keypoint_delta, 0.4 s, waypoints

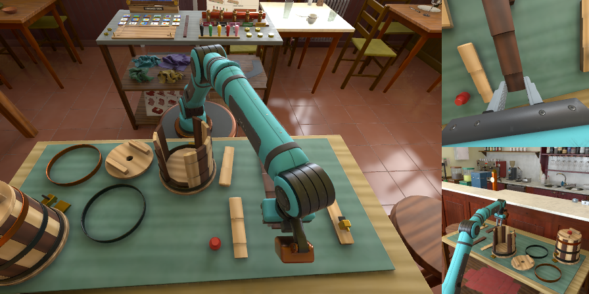R 172 561 209, 5 99 10, 100 -5 2, 36. Base. Camera 661, 2 76 64, 100 -3 0

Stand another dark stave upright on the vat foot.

R398366605571491404547471415 B500500500
